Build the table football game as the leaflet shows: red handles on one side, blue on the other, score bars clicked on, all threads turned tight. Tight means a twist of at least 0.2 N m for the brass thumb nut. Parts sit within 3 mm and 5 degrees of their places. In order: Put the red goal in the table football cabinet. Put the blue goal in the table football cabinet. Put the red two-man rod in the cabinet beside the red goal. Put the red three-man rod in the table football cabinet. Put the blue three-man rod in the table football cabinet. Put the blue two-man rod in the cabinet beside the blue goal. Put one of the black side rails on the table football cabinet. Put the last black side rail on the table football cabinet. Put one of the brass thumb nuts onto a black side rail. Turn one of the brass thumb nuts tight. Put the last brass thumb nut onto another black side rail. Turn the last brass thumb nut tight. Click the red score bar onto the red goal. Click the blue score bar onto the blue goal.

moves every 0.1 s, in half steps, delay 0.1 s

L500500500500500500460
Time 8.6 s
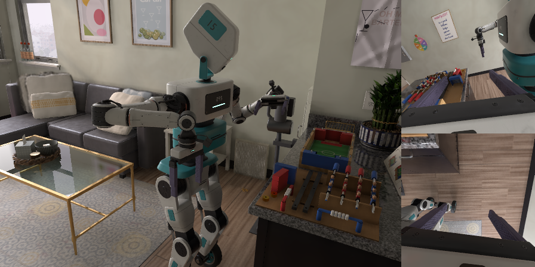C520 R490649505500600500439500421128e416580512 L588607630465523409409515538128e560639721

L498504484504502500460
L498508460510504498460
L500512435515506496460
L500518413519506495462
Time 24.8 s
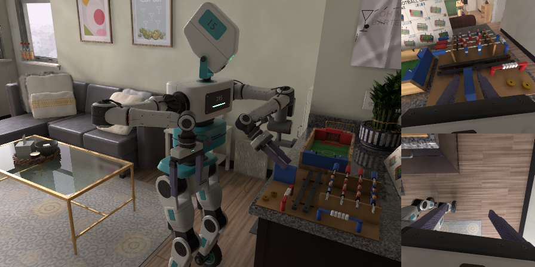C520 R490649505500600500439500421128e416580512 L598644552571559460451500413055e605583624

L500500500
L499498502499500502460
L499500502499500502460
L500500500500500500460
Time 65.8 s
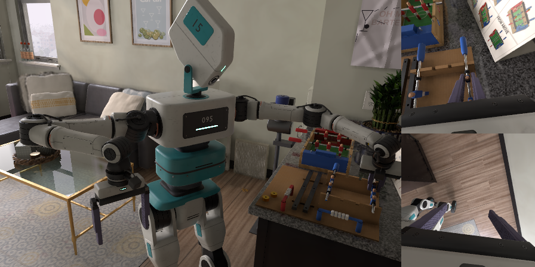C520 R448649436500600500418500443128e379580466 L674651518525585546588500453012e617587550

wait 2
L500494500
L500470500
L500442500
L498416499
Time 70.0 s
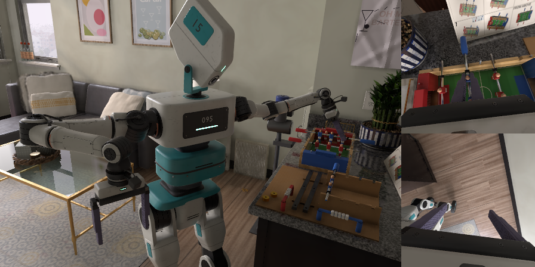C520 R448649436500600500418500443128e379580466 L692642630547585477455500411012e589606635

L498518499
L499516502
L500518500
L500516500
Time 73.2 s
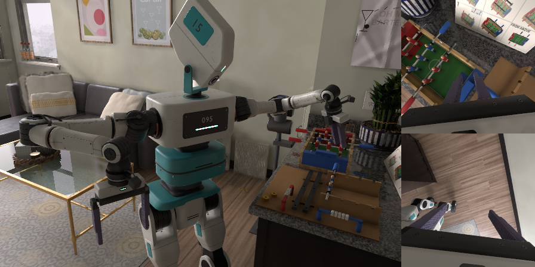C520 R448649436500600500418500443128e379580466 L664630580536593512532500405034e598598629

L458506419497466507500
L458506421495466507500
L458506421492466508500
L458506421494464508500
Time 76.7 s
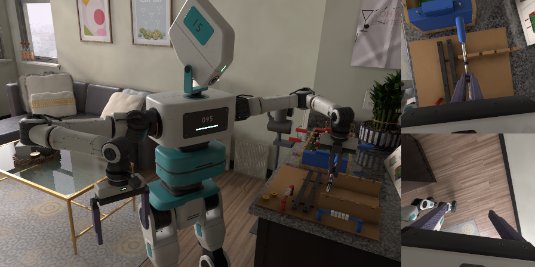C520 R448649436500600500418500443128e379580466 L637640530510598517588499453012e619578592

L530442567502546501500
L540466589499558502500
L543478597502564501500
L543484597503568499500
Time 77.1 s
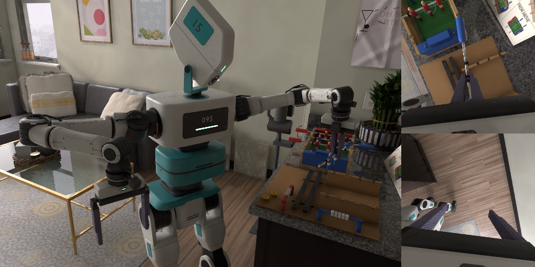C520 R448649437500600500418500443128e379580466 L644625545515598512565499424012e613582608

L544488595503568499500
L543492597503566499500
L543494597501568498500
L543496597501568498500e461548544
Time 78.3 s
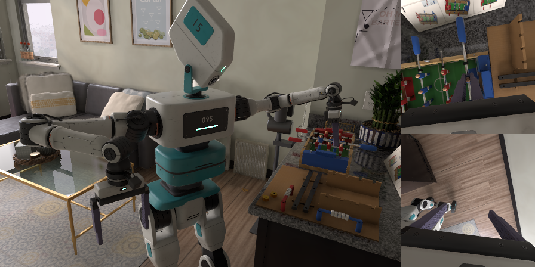C520 R448649436500600500418500443128e379580466 L665636594518598491455500411012e592596635

L498518499
L500506500
hold
hold
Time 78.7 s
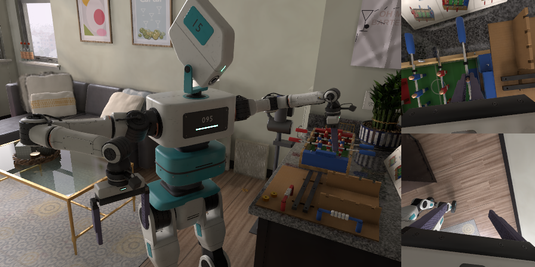C520 R448649436500600500418500443128e379580466 L665642594519598491455500411012e590597636

L500510500
L500518500499500502500
L498520499
L501518498
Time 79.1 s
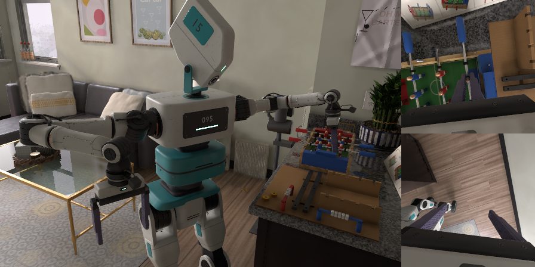C520 R448649436500600500418500443128e379580466 L665644594518598490455499411012e590597636

L500518500
L500518500
L500514500
L500510500
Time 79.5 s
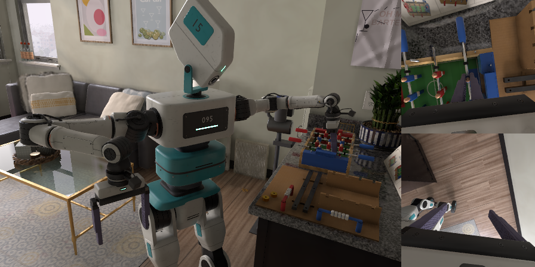C520 R448649436500600500418500443128e379580466 L665648593518598490455499411012e590597637

hold
hold
L500500500
hold
L500500500502500501516
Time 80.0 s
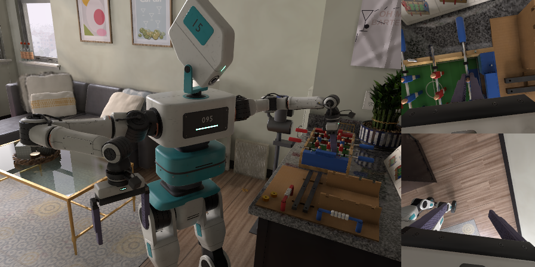C520 R448649436500600500418500443128e379580466 L665649593518598490455499411012e589597637

hold
hold
hold
hold
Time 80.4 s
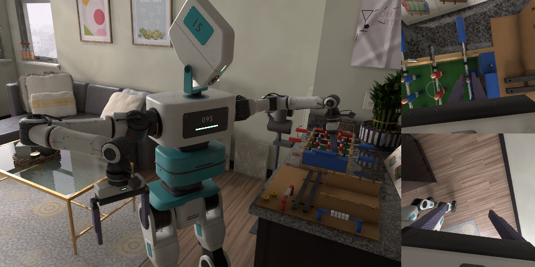C520 R448649436500600500418500443128e379580466 L665649593518598491455500411028e590597637

hold
L500496500
L500472500e503504497
L498444499500502500500e509500493
L490422487498512499500e513496490
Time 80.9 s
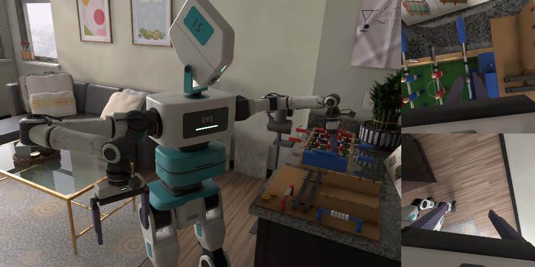C520 R448649436500600500418500443128e379581466 L665645593518598491454500411028e591597636

L485418470498528499503e516492487
L490448448499548497500e526488481
L502482429499566497500e533486473
L524498419498574499500e543480460
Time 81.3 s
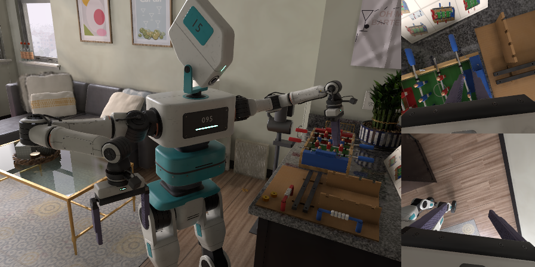C520 R448649436500600500418500443128e379581466 L663631585516598485431500427031e596595632

L535502417494574498500e549476451
L513504414489570495500
L476506414485566496500
L439506419477560497500
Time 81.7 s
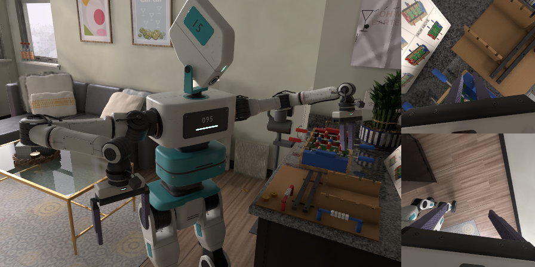C520 R448649436500600500418500443128e379580466 L667632568507597475405499469031e603591625

L416506427472554499500
L403504437467546501500e469524532
L395502444465540505500e463526536
L391502449464534508500e462528534
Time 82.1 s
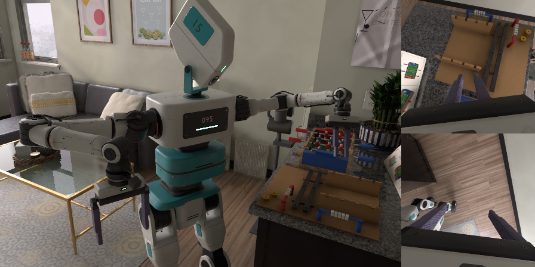C520 R448649436500600500418500443128e379581466 L651633552494590456401499511031e600593628

L390504453465532511500e464530528
L388504457464530513500
L393510461466526514500
L413534469471522512500
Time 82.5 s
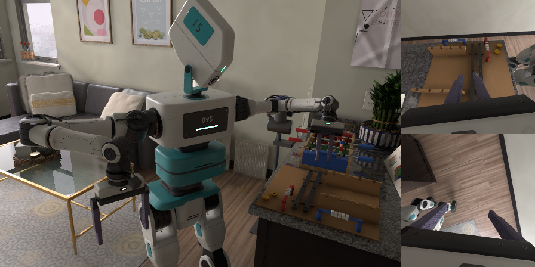C520 R448649436500600500418500443128e379580466 L624634540473572436408499538031e589600636

L438556478479516508500e478522510
L465560490489508506500e487518505
L488552497e495508502
L497536501
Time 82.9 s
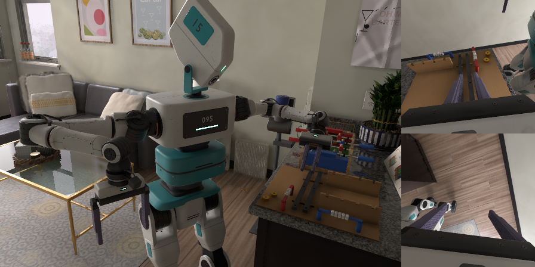C520 R448649436500600500418500443128e379581466 L612645535463562431412501547031e586604638

L500518500
L502508501
hold
hold
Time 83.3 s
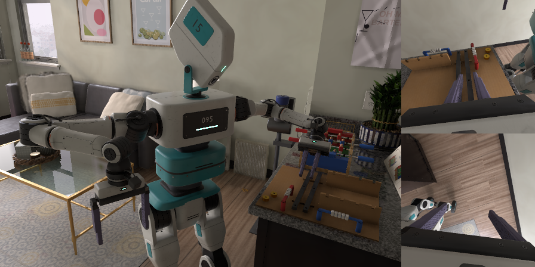C520 R448649436500600500418500443128e379580466 L612649536463562431412500547031e586604638

hold
L497516492
L493532486
L493540486
L495540487
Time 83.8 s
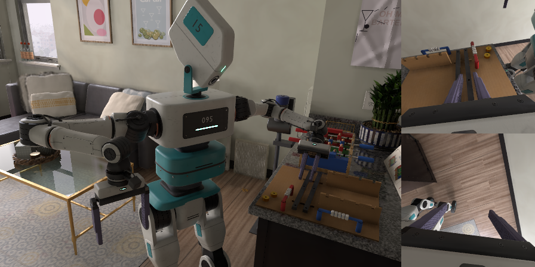C520 R448649436500600500418500443128e379580466 L611654534463562431412500547031e588603637

L496534489
L496524494500500500469e501506498
L496512498
L500504500
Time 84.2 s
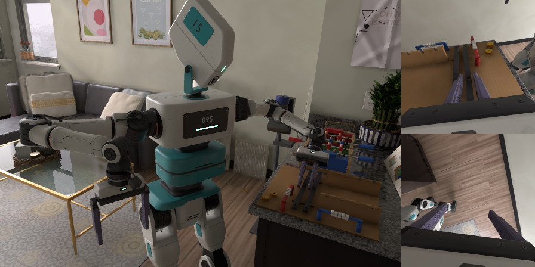C520 R448649436500600500418500443128e379580466 L610660532463562431412500547031e589604636

hold
L500500500
hold
L500494500
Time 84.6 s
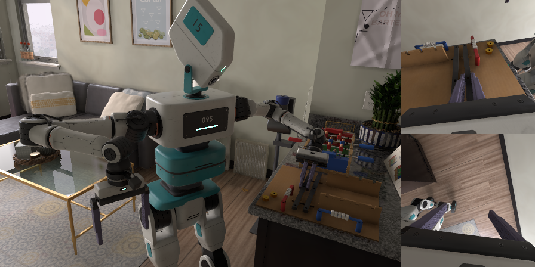C520 R448649436500600500418500443128e379580466 L610660532463562431412500547017e589603636

L500470500
L500442500
L500418500
L502402501500498500500e497500501
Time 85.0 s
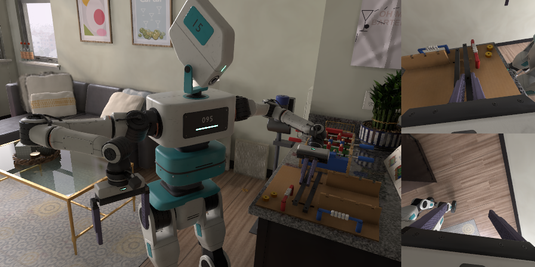C520 R448649436500600500418500443128e379580466 L610651532463562431412500547017e588602637

L517402512503492499500e494504504
L535412524507484499500e497498503
L560434539514470497500e497494503
L582454552521460496500e495488507
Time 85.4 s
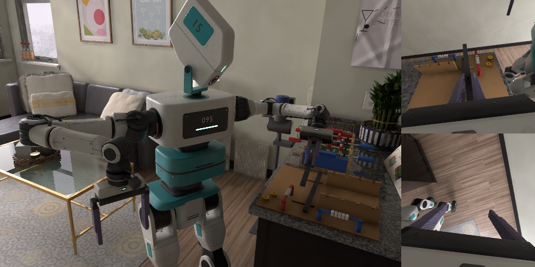C520 R448649436500600500418500443128e379580466 L616631535471566430408500538017e587602638

L592466559521460496500e501488503
L594472560519462495500e511488494
L597476559519462497500
L597478559516464498500
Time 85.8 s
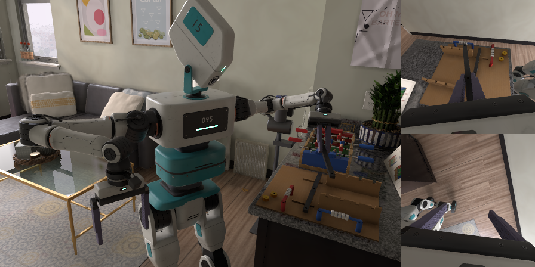C520 R448649436500600500418500443128e379580466 L637623549494577436400499508017e589599637

L597482559516466498500
L597484559515466500500e528484479
L595484562514464502500e529484478
L592484570514460502500e527482479
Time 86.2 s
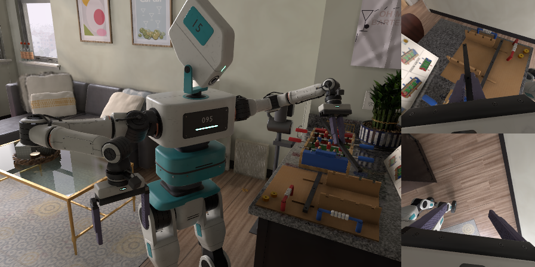C520 R448649436500600500418500443128e379580466 L658619562509584446402498481017e594594633

L582484578514454502500e520488483
L572482585514446504500
L558484592513440506500
L546488596511436505500
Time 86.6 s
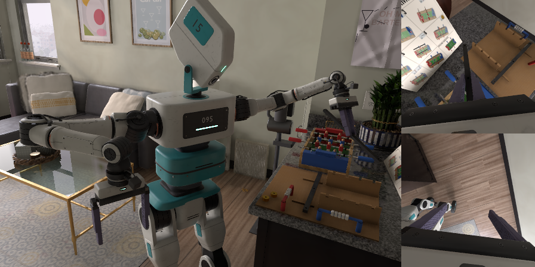C520 R448649436500600500418500443128e379580466 L675615580524589460416498446017e598592630

L533492597509434504500
L524494597506432502500
L520498596504432500500e486506512
L517504592501432498500e486512512
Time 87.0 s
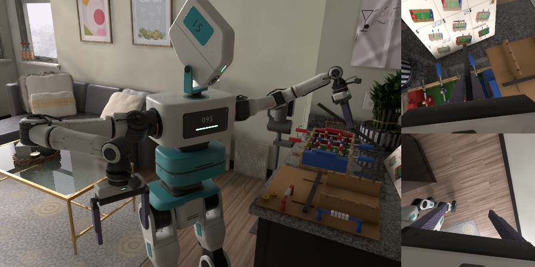C520 R448649436500600500418500443128e379580466 L681613599535591478448499415017e596591632

L515508587501434494500
L511512585502434490500
L503516575501436487500
L491520566502438486500
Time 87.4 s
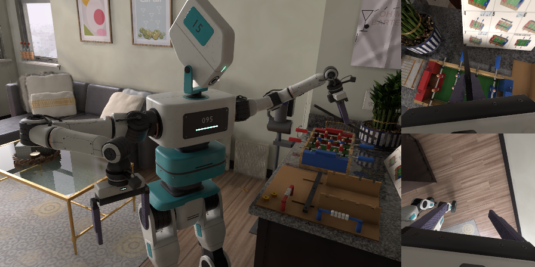C520 R448649436500600500418500443128e379581466 L684615621545589502504501400017e590593637

L469522552504440485500e455518529
L444526539508442482500e448522530
L426528529510444482500e447522527
L418526524510446482500e448512526
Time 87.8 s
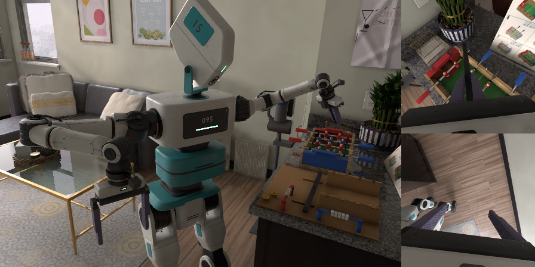C520 R448649436500600500418500443128e379580466 L675620632551581529548502412017e578598644

L419524526514448482500e458480521
L424520531518448484500e468452519
L428518530517452486500e485444509
L438520528516456487500e499448502
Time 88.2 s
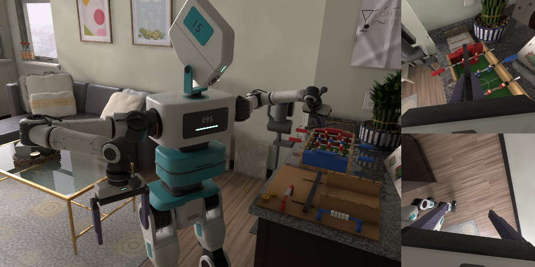C520 R448649436500600500418500443128e379580466 L658625638545569557578501438017e571590648

L458526521512470492500e509456495
L480530511506484496500e509466495
L492526503e506478496
L498516499e503486497
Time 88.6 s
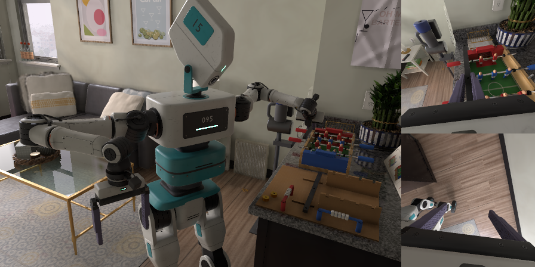C520 R448649436500600500418500443128e379580466 L650631642536561570589500454017e572582647

L500508500e497492501
hold
hold
hold
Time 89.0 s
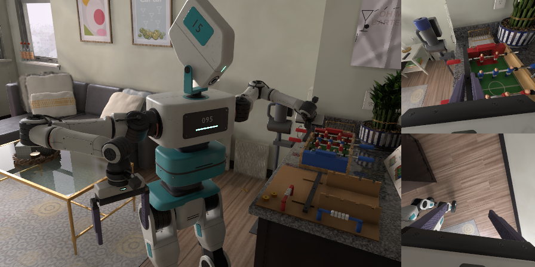C520 R448649436500600500418500443128e379581466 L650633642536562570589500454017e572581647

L499510497
L499520497498500499500e503488497
L499522497e503484497
L498522499e507486494
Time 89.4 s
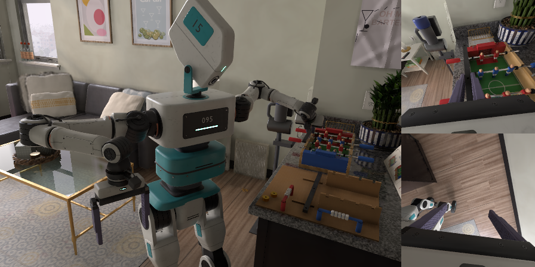C520 R448649436500600500418500443128e379580466 L650635642536562570589500454017e572580647

L500526500
L500530500
L500524500
L500516500
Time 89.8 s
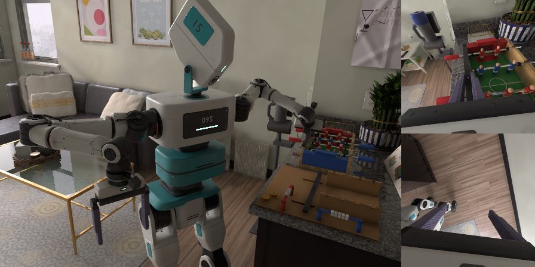C520 R448649436500600500418500443128e379580466 L650641642536562570589500454017e574579646

hold
hold
hold
L500500500500500500515
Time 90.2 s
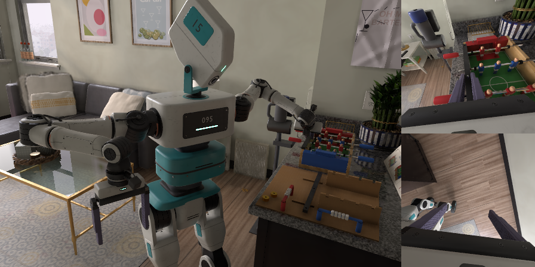C520 R448649436500600500418500443128e379580466 L650643642536562570589500454017e574579646

hold
hold
L500500500
hold
hold
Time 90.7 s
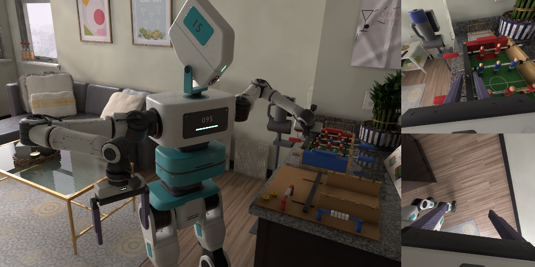C520 R448649436500600500418500443128e379580466 L650643642536562570589500454032e574579646

L500488500
L499466497
L489446489
L475432478e487472501
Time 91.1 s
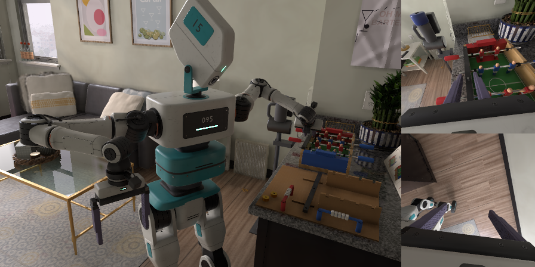C520 R448649436500600500418500443128e379580466 L649638641536562570589500454032e574578646

L461432470e485446496
L450440465e482432490
L449452467e484436487
L458466476e486458492
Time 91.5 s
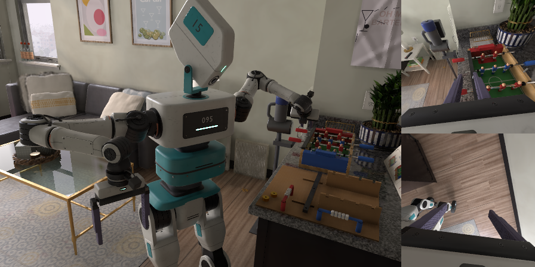C520 R448649436500600500418500443128e379580466 L639622634537562570589499454032e569565644

L475480487e490484498
L491492496
L498500499
hold
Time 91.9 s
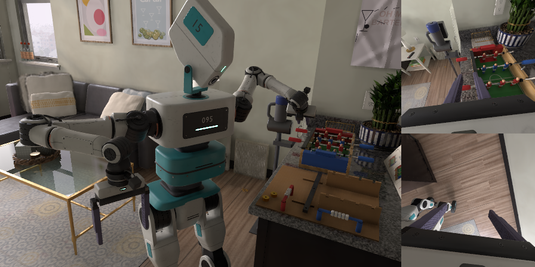C520 R448649436500600500418500443128e379581466 L635620632536562570589499454032e567563644

hold
B500500497
B500500490
B500500479
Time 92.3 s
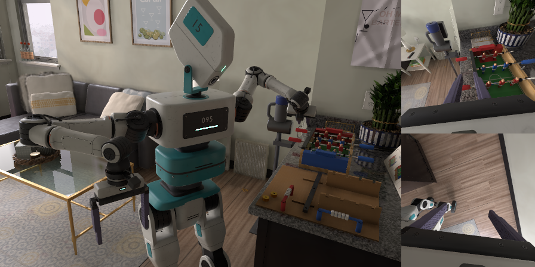C520 R446649437500600500417500444128e377580467 L636620630537562569588500453032e569563643

L501500498 B500500468
R497500501 B500500458
B500500449
L501500498 B500500442
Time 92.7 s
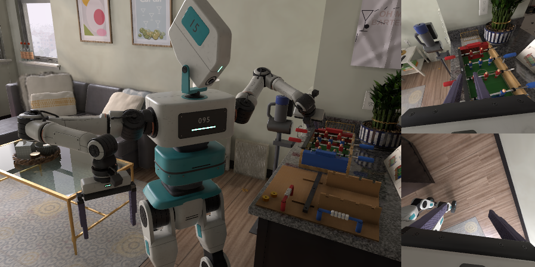C520 R434649442500600500412500453128e371580477 L644620614544562565583500444032e576563636

B500500435
B500500430
B500500426
L498500499 B500500424
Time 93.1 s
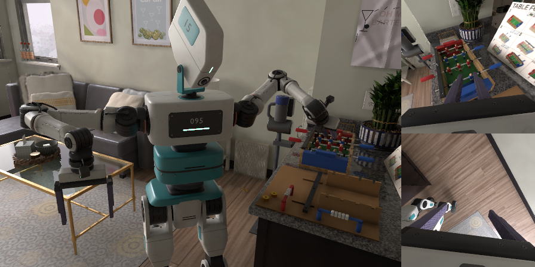C520 R410649457500600500403500475128e356580509 L654620575558562553568500426032e595563610

B500500424
R499500502 B500500425
B500500428
B500500432
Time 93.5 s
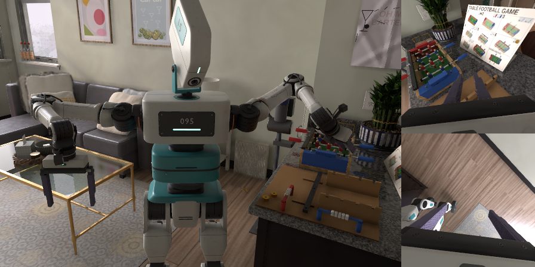C520 R390649478500600500400500498128e350580541 L655620535569562538549500413032e606563583

B500500438
B500500445
R501500498 L502500501 B500500454
B500500463
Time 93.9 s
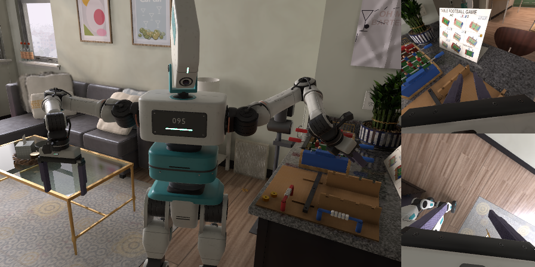C520 R380649494500600500401500514128e350580560 L650620509574562527534500406032e610563566

B500500473
L501500503 B500500483
R501500498 B499500494
B492500500
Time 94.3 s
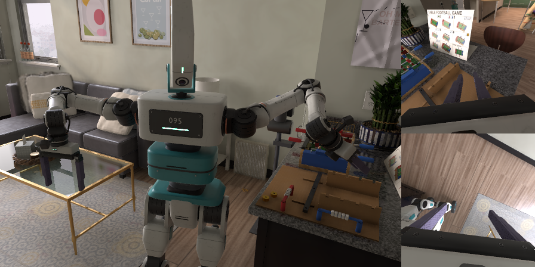C520 R376649502500600500402500521128e351580573 L647620497576562521527500404032e610563555

B480500501
B467500500
B456500500
B447500501
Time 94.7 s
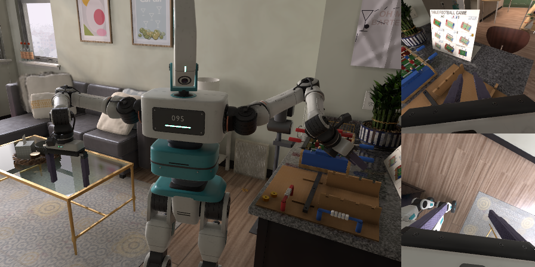C520 R379649514500600500402500521128e354581585 L650620511576562521527500404032e613563569

L501500503 B442500501
B439500501
B440500501
B444500501
